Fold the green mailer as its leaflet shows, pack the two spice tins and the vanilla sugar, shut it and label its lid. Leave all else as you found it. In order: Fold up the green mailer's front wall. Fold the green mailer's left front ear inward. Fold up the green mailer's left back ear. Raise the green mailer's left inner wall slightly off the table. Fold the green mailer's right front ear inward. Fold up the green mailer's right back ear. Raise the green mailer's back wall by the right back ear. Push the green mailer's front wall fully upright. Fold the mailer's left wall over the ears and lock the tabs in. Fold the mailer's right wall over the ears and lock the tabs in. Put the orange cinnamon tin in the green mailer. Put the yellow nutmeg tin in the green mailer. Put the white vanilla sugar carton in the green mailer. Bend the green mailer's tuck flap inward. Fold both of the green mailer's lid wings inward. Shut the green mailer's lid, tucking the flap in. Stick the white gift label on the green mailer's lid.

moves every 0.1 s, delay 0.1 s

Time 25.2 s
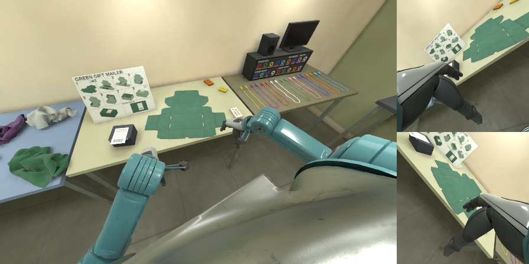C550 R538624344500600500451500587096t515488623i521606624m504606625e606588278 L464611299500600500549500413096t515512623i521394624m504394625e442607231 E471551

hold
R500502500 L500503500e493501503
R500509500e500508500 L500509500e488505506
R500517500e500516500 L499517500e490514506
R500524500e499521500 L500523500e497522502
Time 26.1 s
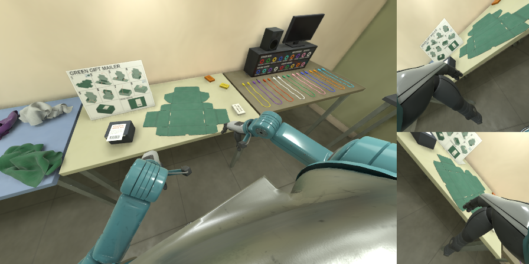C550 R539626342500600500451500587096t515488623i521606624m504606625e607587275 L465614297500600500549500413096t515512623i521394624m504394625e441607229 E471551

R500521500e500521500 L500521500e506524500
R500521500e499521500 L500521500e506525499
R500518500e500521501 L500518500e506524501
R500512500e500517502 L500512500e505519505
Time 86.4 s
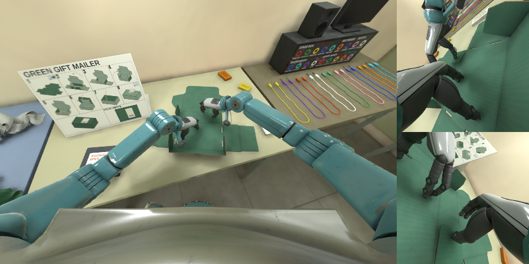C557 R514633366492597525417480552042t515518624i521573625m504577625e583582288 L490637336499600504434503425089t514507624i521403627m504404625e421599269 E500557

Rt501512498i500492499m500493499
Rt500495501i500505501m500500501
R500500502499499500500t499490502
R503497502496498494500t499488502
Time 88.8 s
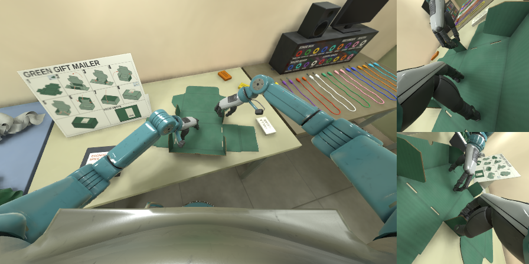C557 R533627358500599517400499506015t515533624i521561625m504563625e592573290 L490637336499600504434503425089t514507624i521403627m504404625e421599269 E500557

Rt500504500i500495500m500495500
Rt500504500i500495500m500495500
Rt500504500i500495500m500495500
Rt500504500i500494500m500495500
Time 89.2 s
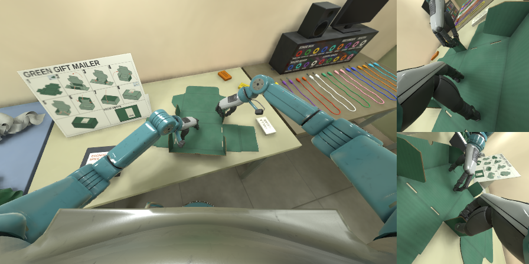C557 R533627358500599517400499506004t515537624i521555626m504557625e592573290 L490637336499600504434503425089t514507624i521403627m504404625e421599269 E500557

Ri500498500m500495500
Rt500503499i500497499m500500499
Rt501509497i499493497m500499499
Rt502516494i499492496m500497498
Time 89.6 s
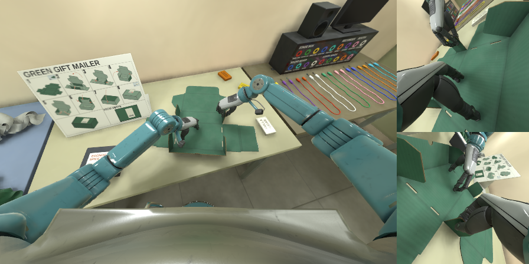C557 R533627358500599517400499506000t515537625i521552626m504553625e592573290 L490637336499600504434503425089t514507624i521403627m504404625e421599269 E500557

Rt502518493i499492496
Ri500492496
R500502498503500500500t503524489i499487493m500496497 L498514499
R500503492508500499500t504529486i499483491m500494497e517502489 L498515499
R499503487512500499500t504530486i499481490m501492496
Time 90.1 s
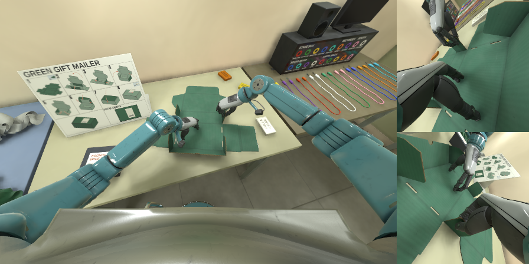C557 R533627358500598519400499506000t515539624i520552626m504552624e592573290 L490637336499600504434503425089t514507624i521403627m504404625e421599269 E500557

R499504484514500499500i500479490m501491496
R499506482513499499500
R499508481511499499500
R498511479508500499500 L497515499
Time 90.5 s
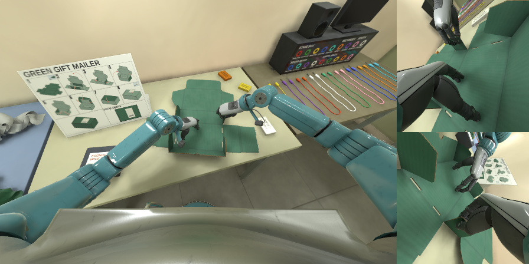C557 R533626353502592538400499506000t514540624i521552626m504553624e601575282 L491637336500600504433503425090t514508624i521403627m504405625e421599269 E500557

R498514476504500499500
R498519475502499499500
R499523477503499499500 Lt502489502
R500526479503500499500
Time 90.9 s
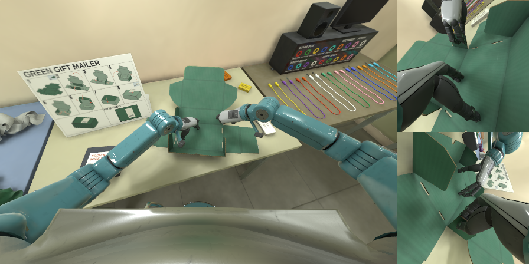C557 R532627347502587549400499506000t512541624i521552626m504553624e607578276 L491637336500600504433503426090t513508624i521403627m505405625e421599269 E500557

R500528483
R500524489
R500517495
R501510499
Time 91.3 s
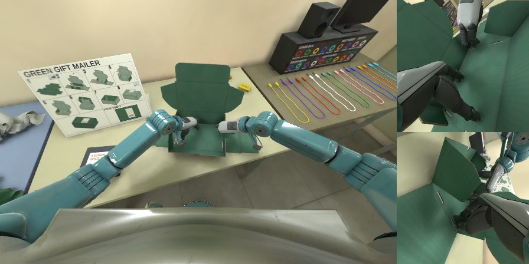C557 R531634340502585553400499506000t512541624i521552626m504553624e608581270 L491637336499600504433503426090t513508624i521403627m505405625e421599269 E500557

Li500499500
Lt502490502
L497512499t502486502i500501500m500501500
L497495499501500499500t502478502i500506501m500504500
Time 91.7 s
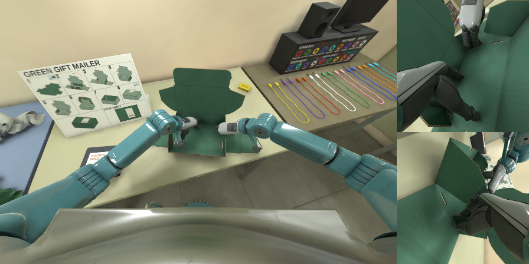C557 R531635339502585553400499506000t512541624i521552626m504553624e608582270 L491637336499600504433503426090t513508624i521403627m505405625e421599269 E500557

L497474499501501499500t503468502i500512502m500508500
L499455501t502469499i500513501m500509500
L500450499500502499500t501481497i500509498m500508499
L500458495499502497500t499515499i501493497m499500500
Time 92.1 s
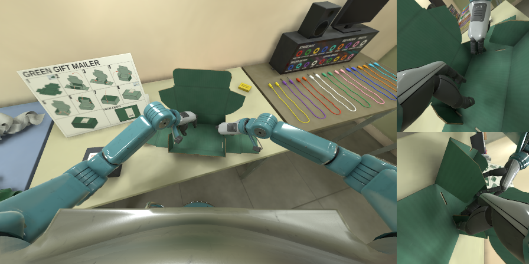C557 R532635339502585552400499506000t513541624i521552626m504553624e608581269 L490624335500600505432504426044t516476625i521420629m505413625e419597270 E500557

L501469490499502493500t499520500i501493496m499499500
Rt505528487 L502479484498501490500t499518500i500493497m500498500
L503486480497502488500t500504500i500501499m500502500
L503490478496502487500
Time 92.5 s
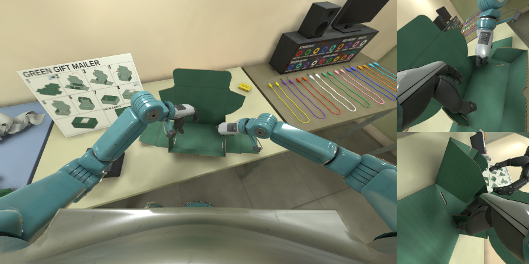C557 R532635339502585552400499506000t512541624i521552626m504553624e608581269 L491612329511599503431510428064t515492624i521414625m504413625e417595272 E500557

L502492477496502486500t500496500i500503500m500502500
L500495473497502486500t500497500
L498499468498503485500t501491499i500506500m500503500
L494507460499504483500t500497500i500504500m500505500
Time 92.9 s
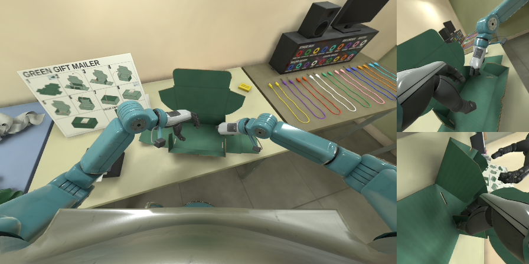C557 R531635339502585552400499506000t512541624i521552626m504553624e608581269 L492609318530595498432520430058t515489625i521417625m504415625e412598263 E500557

L491513453499505482500t500496500i500505500e470503438
L489519451500505483500m500505500
L491524455500504485500t500496500i500503500m500501500
L496536467500502491500t500499500m500501500
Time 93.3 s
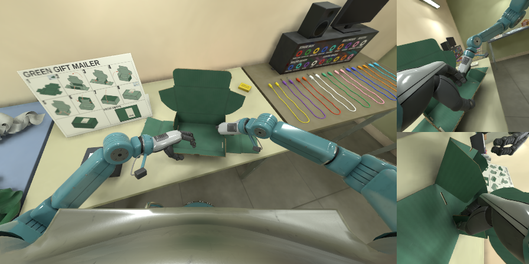C557 R532635339502585552400499506000t512541624i521552626m504553624e608581269 L489614299552585495434537434048t515484624i521422625m504421625e400599240 E500557

L501544480t500496500i500505500m500505500
L507534498i500504500m500505500
L512517513t500496500i500505500m500505500
L516504521t500496500m500505500
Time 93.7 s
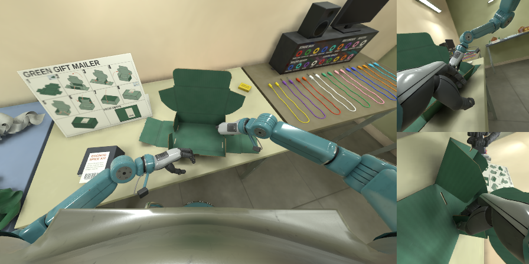C557 R532635339502585552400499506000t512541624i521552626m504553624e608581269 L491628293557582495436540435039t515480624i521427625m504426625e397597229 E500557

R500506500499500499500 L518498522500500500500t500494499i500504499m500501500
R499508498504501497500 L516495522t501486497i500509498m500503499
R499510498510503494500 L511492521t501481495i500512497m500505499
R498511497512504493500 L506496514t501487497
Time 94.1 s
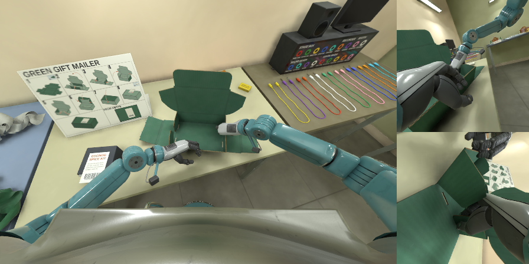C557 R532635340505582557400501507000t512540624i521552626m504552624e608582269 L497626301557582495436541435020t516470623i521435624m505435622e404602236 E500557

R499513496513505492500 Lt499510502i500493502m499491504
R499515496515505492500 L500501504m499486505
R499516495515504492500 Lm499483506
R501517494511502494500 Li500492502m499482506
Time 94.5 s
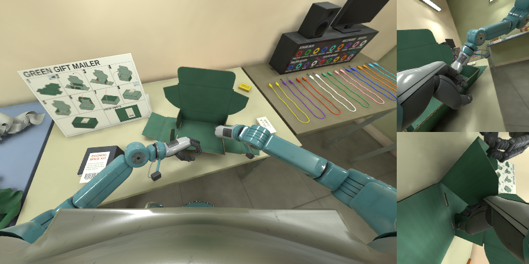C557 R531635340517571569402507516000t514540624i521553626m505550624e604590263 L498626303557582494436540435021t515473624i521436624m505440621e406602239 E500557

Li500492501m499481506
Li500498500m499483505
hold
Rt505530486 Li500501500m499486504
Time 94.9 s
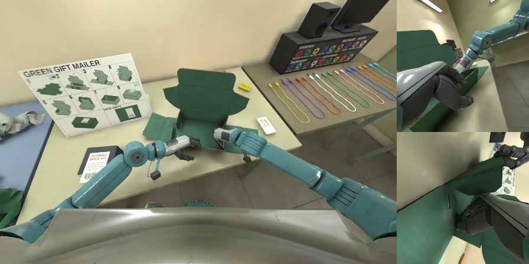C557 R531636340519564575402508518000t514539624i520552626m505550624e602594258 L498625304557582496437541435032t515476624i521429625m504430625e406602239 E500557

Li500501500
Lm500489503
Lm500490503
Lm500491503
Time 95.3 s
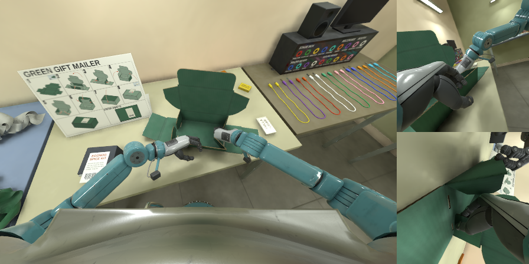C557 R531636340519563575402508517000t514539624i520552626m505550624e602594258 L497625304558582496437542435033t515477624i521430625m503427626e406602239 E500557

R504513498494501499500 L503505495498503501500t500501500i500499500m500490502
R504511499489501502500 L501506487498506501500
R504510499485501504500 L502506481499506501500t500502500i500498500m501492501
R504509500483501505500 L505507478499504501500e500501487
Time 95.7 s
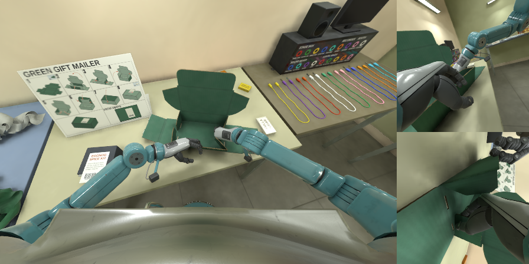C557 R531636340517569570402506517000t514539624i520552626m505550623e602593259 L497626301557582493434541437038t515477624i521429625m503421627e404601239 E500557

R505508500483501505500 L512506479t500503501i500497500m501497500
R506507501483499506500 L519505484i500498500m501499499
R508505501483498506500 L518504491t500502500m501501499
R510503502483498505500 L510503497m500502499
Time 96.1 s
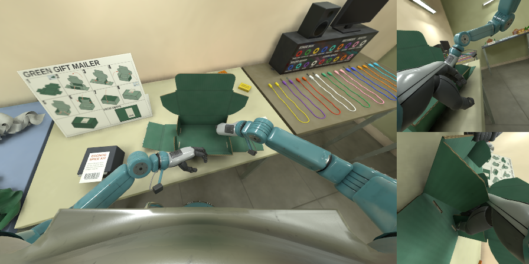C557 R532635340510583554401501516000t513539624i521552626m505551623e605587266 L503628293557582492432541438043t515480625i521426625m505419627e407603234 E500557

R509502502487499503500 Lm500503499
R506502501493500502500 Lm499504499
R503504500 Lm499504499
Rm500490495
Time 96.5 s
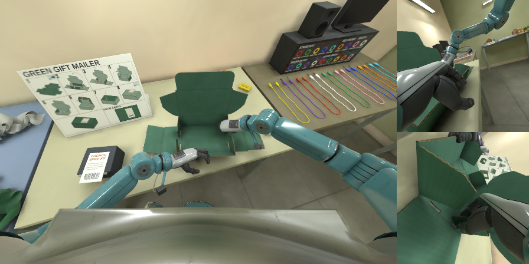C557 R534635340505590543401499515000t512540624i521551626m504552624e608581270 L504628292556582491432540438041t515481624i521426625m504423626e409604233 E500557

Lm500502500
R501505500498499500500
R502507500498493501500
R503509500499488502500
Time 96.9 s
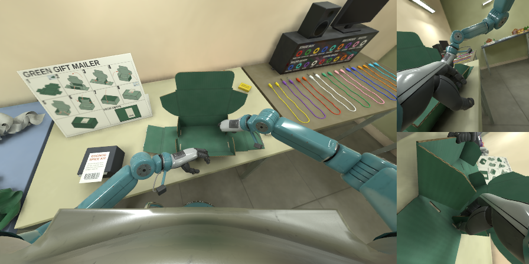C557 R534635340504590542401498513000t512540624i521551626m503552624e608581270 L504628292556582491432540438040t515481624i521426625m504425625e409604233 E500557

R504511501499485504500
R504511502499485504500 Lt500499500i500501500m500502500
R503510502499490502500 L503500503500494500500t501497500i500503500
Rm502493497 L507499505500488500500t500499500i500502500m500502500
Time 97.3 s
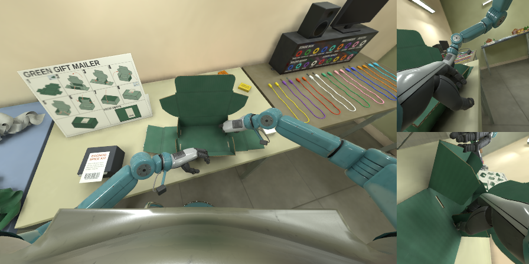C557 R535636340491590543400493493000t513540624i521552626m503551623e609578272 L504628293556582492433540438039t515480624i521427625m504427625e409604234 E500557

L509498506500486500500t500498500i500502500
R501510501 L508498509500488500500t501493499i500505499m500503499
L507498512500493500500t501486497i500509498m500504499
L507498515t501484496i500510497m500503499
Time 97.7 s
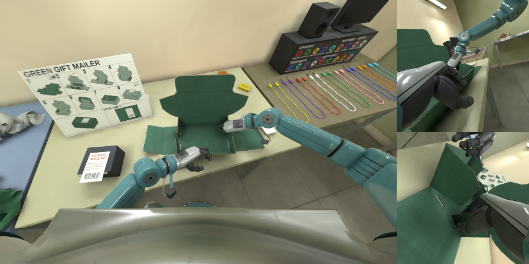C557 R535636340490590543401493492000t513540624i521552626m505551623e609578272 L507627296557582502445541427028t516475624i521431625m504433624e417607226 E500557

L507498516t499504501i500497501m500495502
L507499514m499491504
L505501509m499488505
Lt500504501m499487505
